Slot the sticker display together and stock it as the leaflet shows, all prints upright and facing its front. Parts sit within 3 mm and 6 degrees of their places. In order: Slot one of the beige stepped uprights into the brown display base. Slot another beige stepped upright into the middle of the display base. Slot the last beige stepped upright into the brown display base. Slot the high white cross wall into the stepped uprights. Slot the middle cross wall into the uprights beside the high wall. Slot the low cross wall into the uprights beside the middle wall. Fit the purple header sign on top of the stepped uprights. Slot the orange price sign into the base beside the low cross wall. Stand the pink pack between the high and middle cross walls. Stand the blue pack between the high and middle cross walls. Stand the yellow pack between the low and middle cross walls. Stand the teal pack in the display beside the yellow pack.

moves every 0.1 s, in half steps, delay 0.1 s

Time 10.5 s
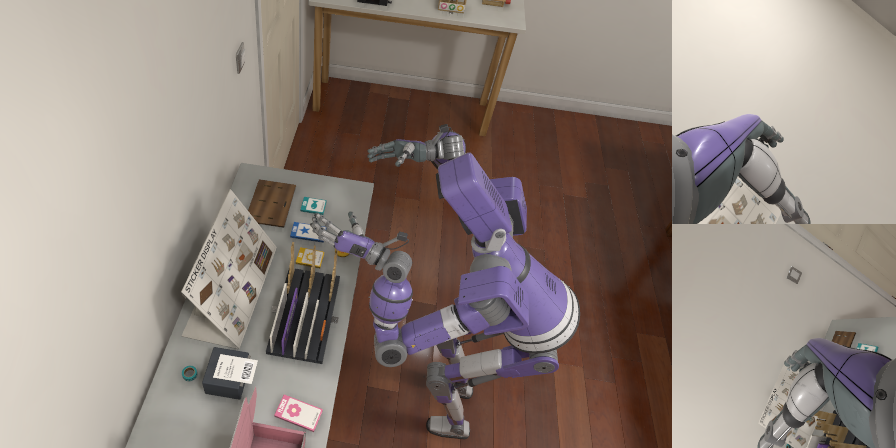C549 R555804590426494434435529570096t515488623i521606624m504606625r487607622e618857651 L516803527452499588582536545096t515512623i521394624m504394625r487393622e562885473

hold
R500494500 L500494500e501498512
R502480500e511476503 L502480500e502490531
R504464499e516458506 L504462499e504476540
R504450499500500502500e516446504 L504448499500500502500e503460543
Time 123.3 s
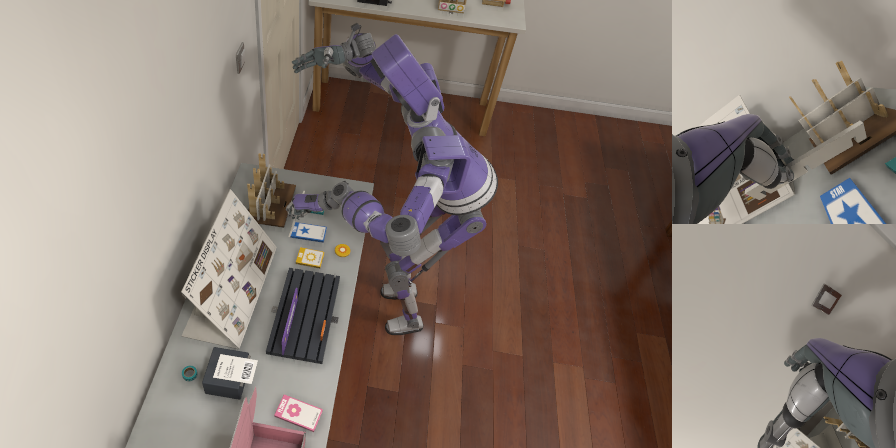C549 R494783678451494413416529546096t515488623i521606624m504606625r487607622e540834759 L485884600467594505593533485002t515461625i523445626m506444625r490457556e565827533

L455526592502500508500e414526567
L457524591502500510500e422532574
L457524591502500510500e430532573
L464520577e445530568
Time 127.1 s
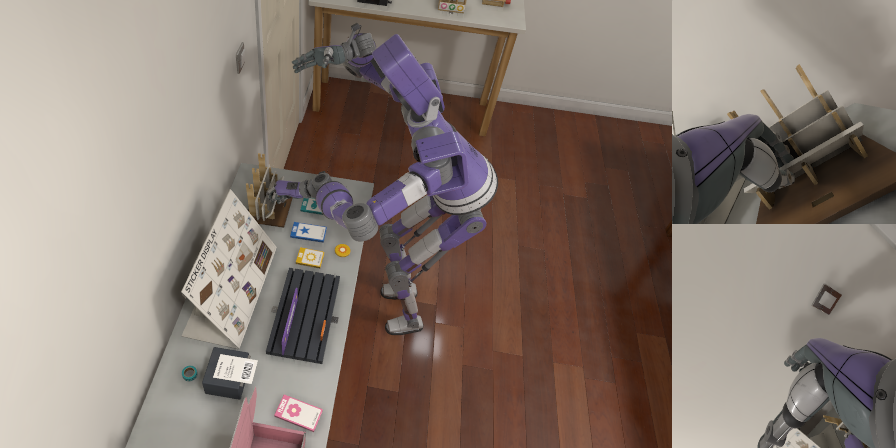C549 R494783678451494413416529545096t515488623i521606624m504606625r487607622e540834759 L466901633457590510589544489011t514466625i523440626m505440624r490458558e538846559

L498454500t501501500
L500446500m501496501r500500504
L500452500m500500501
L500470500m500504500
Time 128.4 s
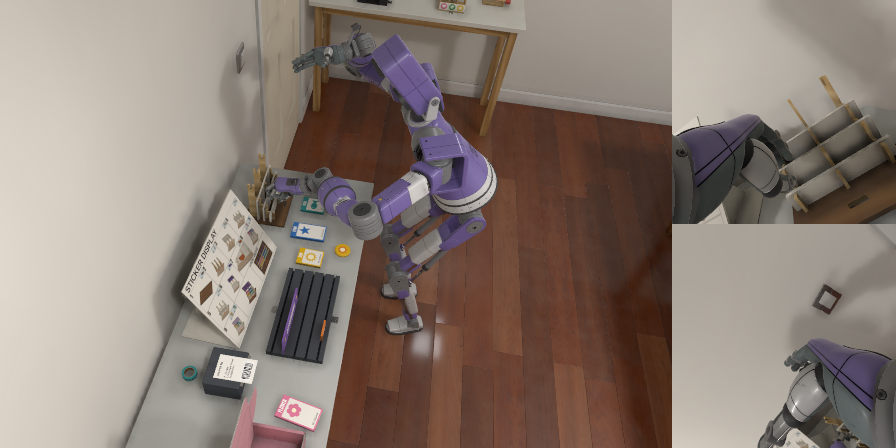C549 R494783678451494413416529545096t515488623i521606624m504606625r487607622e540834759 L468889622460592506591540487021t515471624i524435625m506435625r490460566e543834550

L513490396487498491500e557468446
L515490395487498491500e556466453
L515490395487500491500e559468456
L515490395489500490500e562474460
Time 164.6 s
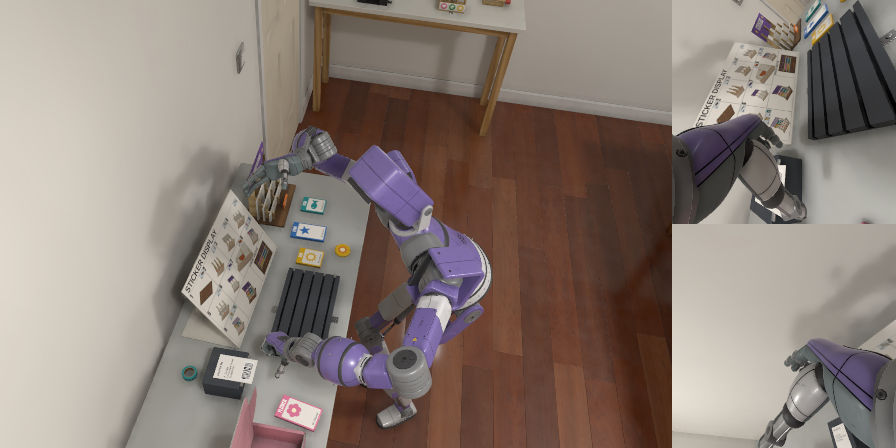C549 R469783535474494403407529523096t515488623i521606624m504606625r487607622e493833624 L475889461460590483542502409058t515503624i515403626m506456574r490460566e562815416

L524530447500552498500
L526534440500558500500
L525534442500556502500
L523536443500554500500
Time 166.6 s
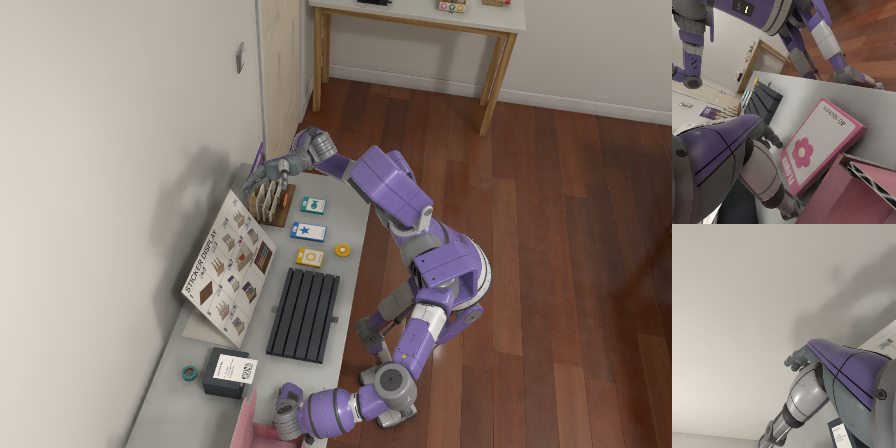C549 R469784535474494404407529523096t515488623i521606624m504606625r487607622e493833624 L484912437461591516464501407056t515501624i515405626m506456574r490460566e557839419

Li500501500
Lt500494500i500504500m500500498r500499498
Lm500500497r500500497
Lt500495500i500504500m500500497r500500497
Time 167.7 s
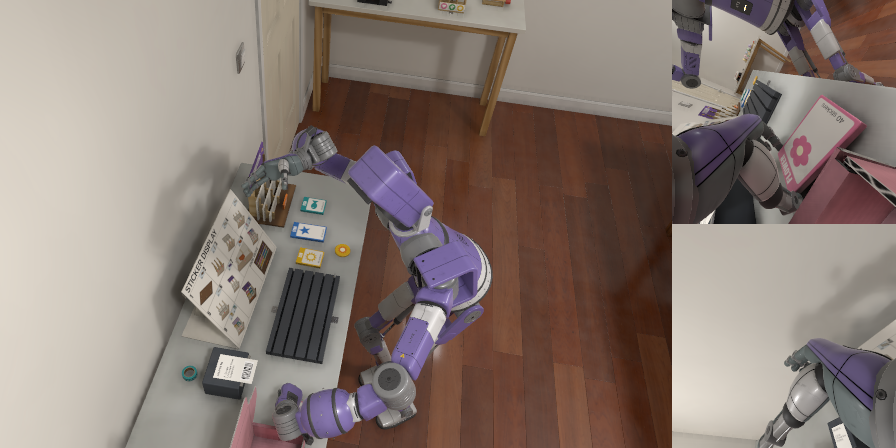C549 R469783535474494403407529523096t515488623i521606624m504606625r487607622e493833624 L484913437461591516464501407044t515493624i515412626m506456568r490459560e556840419

L517436494
L530416488
L542418485
L553426480e560460475
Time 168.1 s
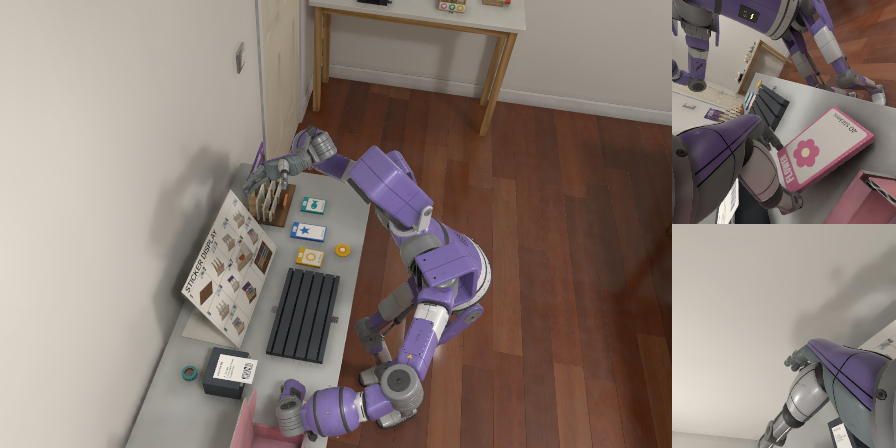C549 R469783535475494403407529523096t515488623i521606624m504606625r487607622e493834624 L487902436461591516465501407044t514493624i515412625m506456568r490459560e562835416

L562438476
L569446472
L573450471
L564454476
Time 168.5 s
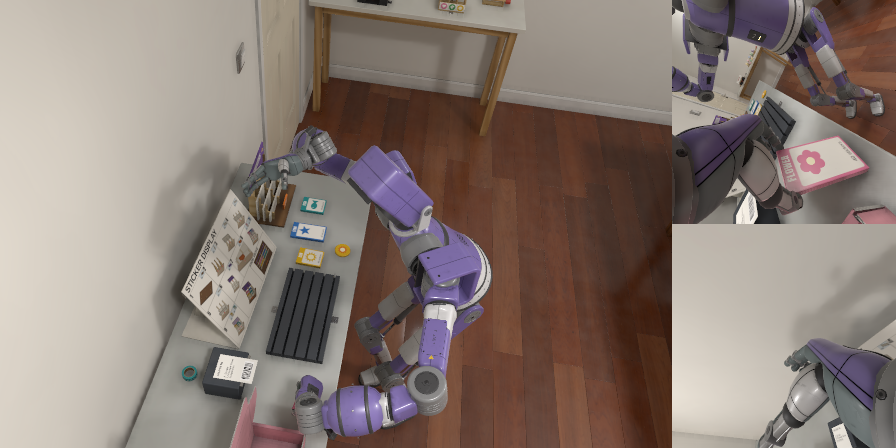C549 R469783535475494403407529523096t515488623i521606624m504606625r487607622e493833624 L500888431461591516465501406044t515493624i515412625m506456568r490459560e576828411

L549458481
L528474489
L511488495
hold
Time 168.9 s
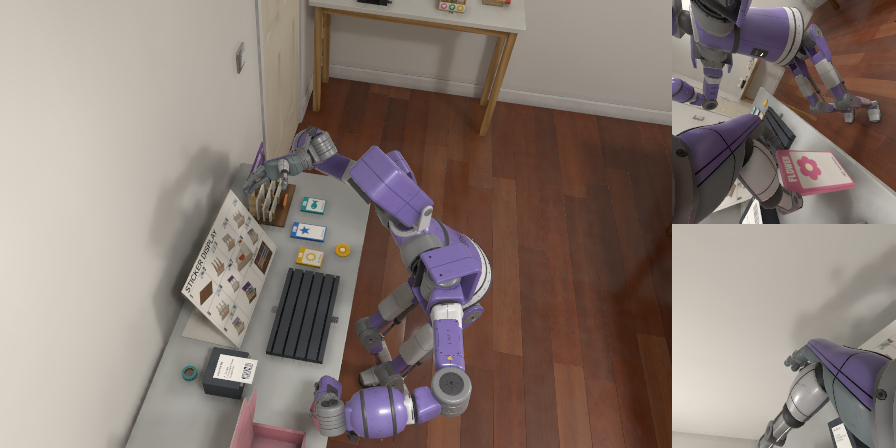C549 R469783535474494403407529523096t515488623i521606624m504606625r487607622e493833624 L510880427461591516465501406044t515493624i515412625m506456568r490459560e587825410

hold
hold
L500480500t501490500i501509500m500500499r500499499
L500458500t501488500i501511500m500500497r500499498
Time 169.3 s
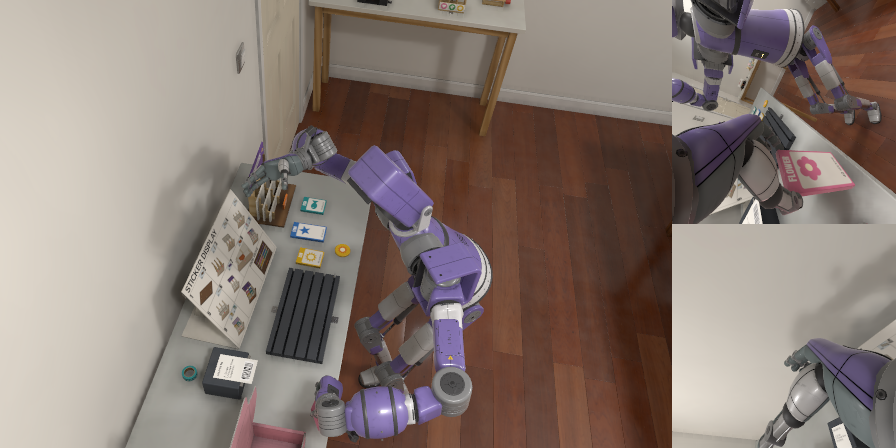C549 R469783535474494403407529523096t515488623i521606624m504606625r487607622e493833624 L510880427461591516464501407044t515493624i515412625m506456568r490459560e588825410

L500448500t501487500i501512500r500499497
L500458502t500487500m500500497
L500474500m500499498r500499498
L500490500i500513500
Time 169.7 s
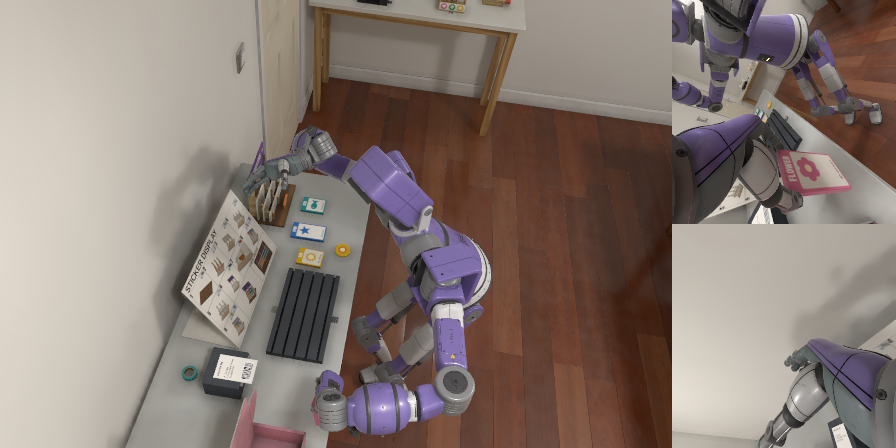C549 R469783535474494403407529523096t515488623i521606624m504606625r487607622e493833624 L510871427461591516464501407043t515492624i516412625m506456565r490458557e588824410

hold
hold
B499499498
B497495491
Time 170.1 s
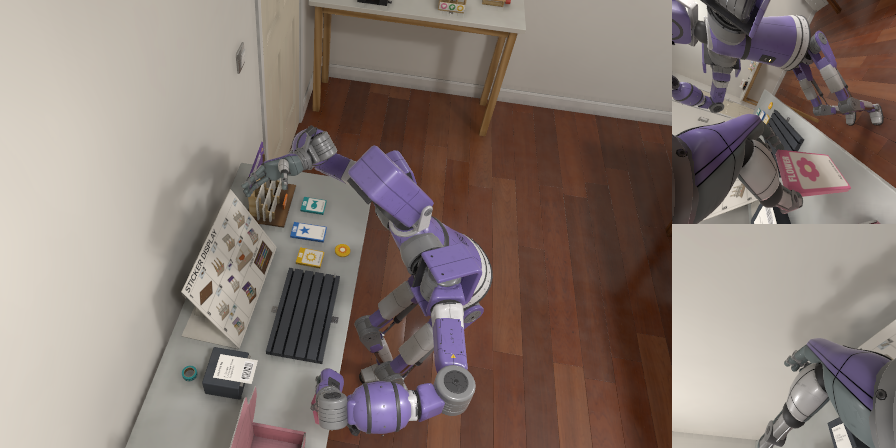C549 R469783534474494403407529523096t515488623i521606624m504606625r487607622e493833624 L510870427461591516464501407044t515492625i515412625m506455563r490457556e588823410

B494489482
B490482471
B486477462
B483472454
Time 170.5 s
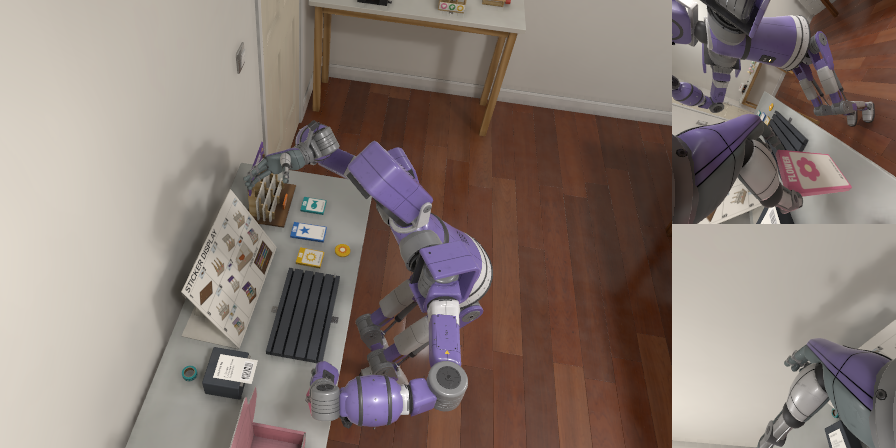C549 R469784544470494405408529527096t515488623i521606624m504606625r487607622e498833633 L506870435462591518460502408044t515492625i515412625m506455563r490457556e583823415

B481469449
B479467445
B478465441
B477464438
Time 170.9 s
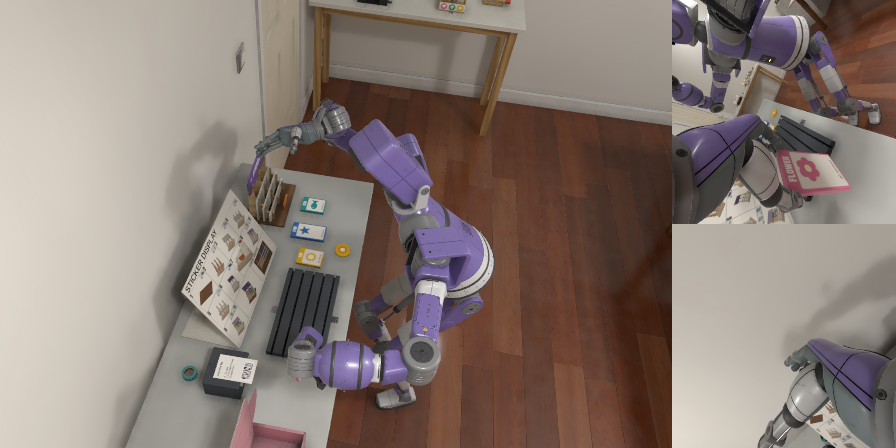C549 R474784576457494410413529540096t515488623i521606624m504606625r487607622e515833660 L495870463465591523447501415044t515492625i515412625m506455563r490457556e568823431

B477464439
B478465440
B480467444
B482471451
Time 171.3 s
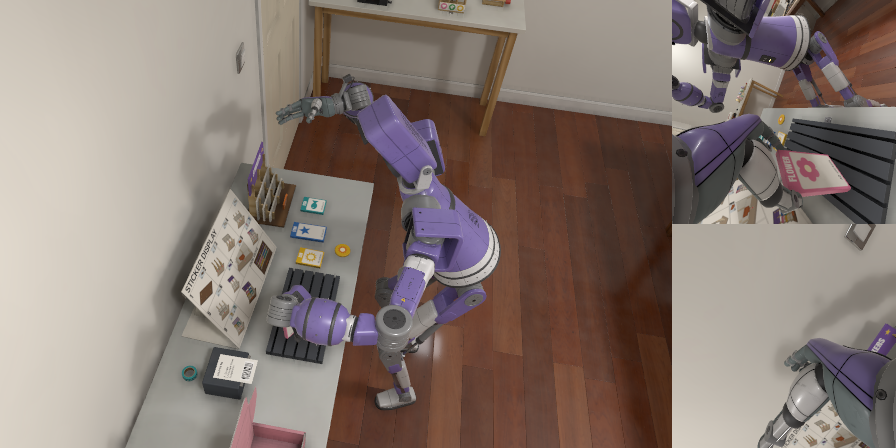C549 R487783613441494419422529555096t515488623i521606624m504606625r487607622e542833688 L487870498470591529433501426044t515492625i515412625m506455563r490457556e553823454

B484475458
B487480466
L500500498 B491485474
B495490484
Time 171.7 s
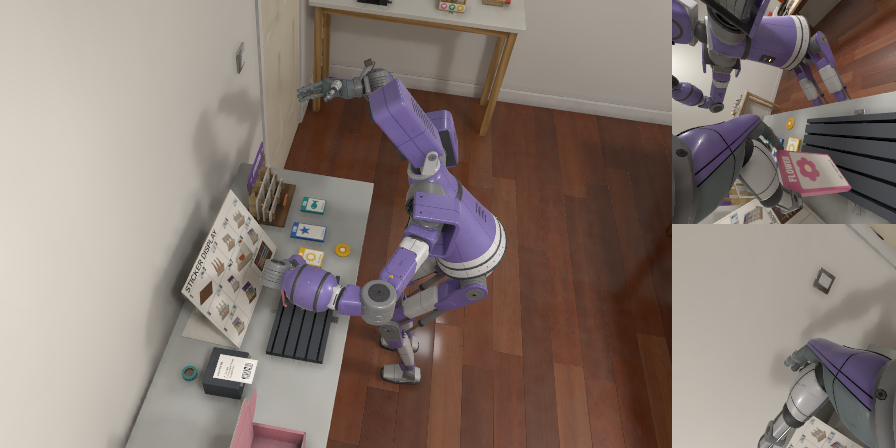C549 R500783638432494427429529564096t515488623i521606624m504606625r487607622e564833705 L486870524473591532424501435044t515492625i515412625m506455563r490457556e545823472

hold
hold
hold
hold
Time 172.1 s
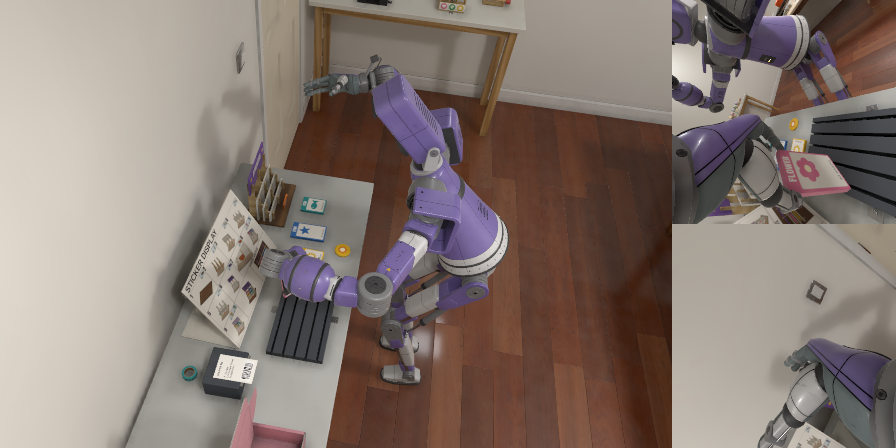C549 R503784644430494429431529566096t515488623i521606624m504606625r487607622e569833709 L485870530474591533422501437044t515492625i515412625m506455563r490457556e544823476

hold
hold
hold
L499500504
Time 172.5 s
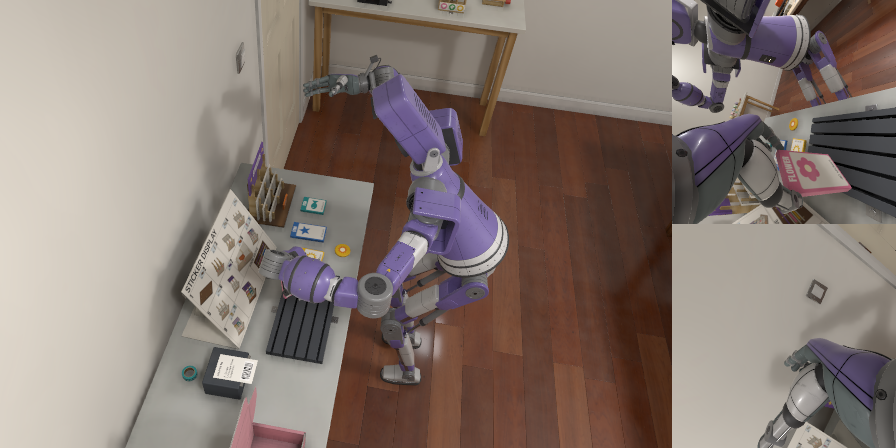C549 R503783643430494429431529566096t515488623i521606624m504606625r487607622e569833709 L485870530474591533422501437044t515492625i515412625m506455563r490457556e544823476

L494494533500494502500
L486490566501486504500
L479486590503482505500
L478486599503480505500
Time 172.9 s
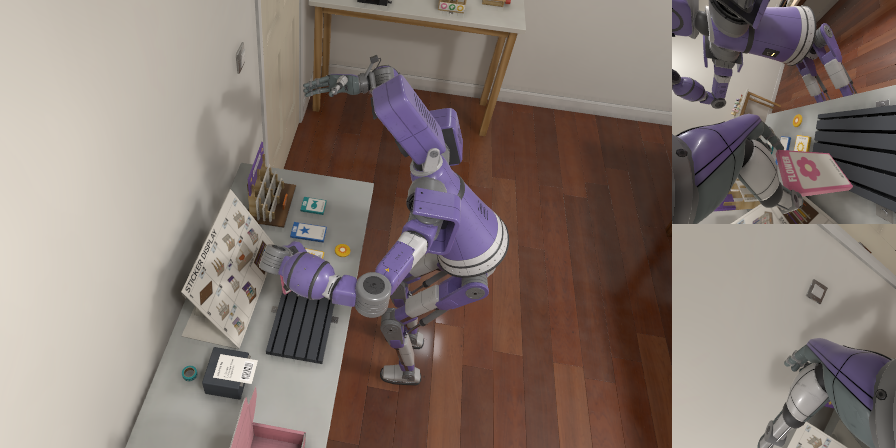C549 R503783643430494429431529566096t515488623i521606624m504606625r487607622e569833709 L484869536472590532425500433044t515492625i515412625m506455563r490457556e542823477

L479484602504478507500e470490522
L477484605504478507500e466488527
L477484605504478507500e459488535
L478484607504478507500e460488537
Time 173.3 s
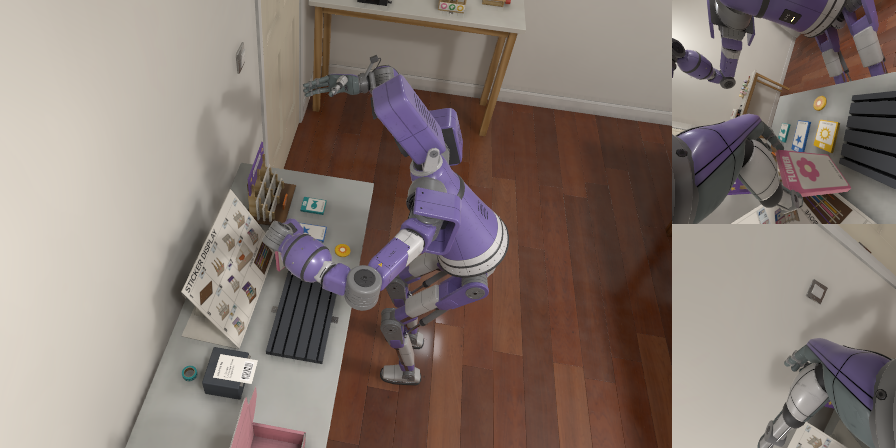C549 R503783643430494429431529566096t515488623i521606624m504606625r487607622e569833709 L478866557463588529436499423044t515492625i515412625m506455563r490457556e535822482

L477482605506478507500e457482544
L477484605504478507500
L476484607504478507500
L476486607504478507500
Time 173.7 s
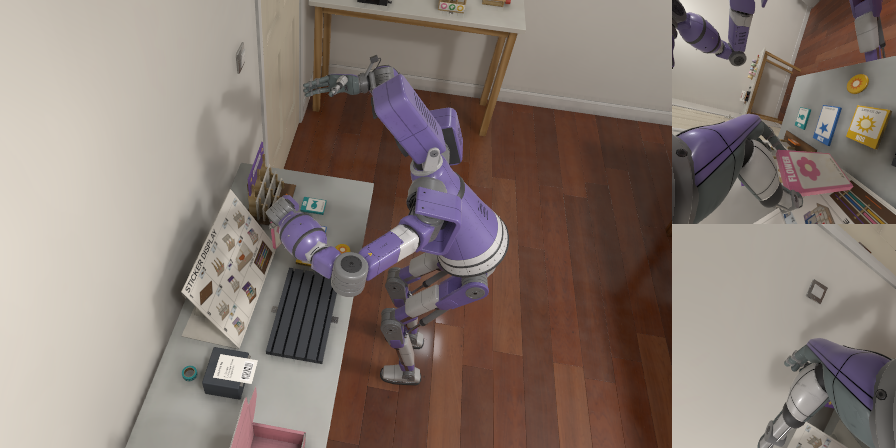C549 R503783643430494429431529566096t515488623i521606624m504606625r487607622e569833709 L473862578455586525449498414044t515492625i515412625m506455563r490457556e526819491

L476484607504478507500e456468571
L477484605504478507500t499487499i501513500m500500499e459462574
L475488605504478509500e463462584
L475496603504478507500e467466591
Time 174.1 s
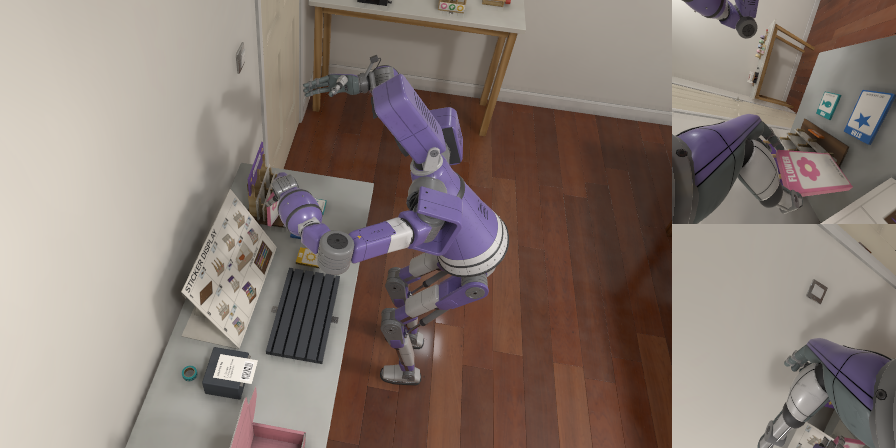C549 R503783643430494429431529566096t515488623i521606624m504606625r487607622e569833709 L468859601448583519463498407044t514492625i515412625m506455563r490457556e517813506

L475502605504478507500
L476512601504480507500
L479516588504482507500
L483516564501486506500
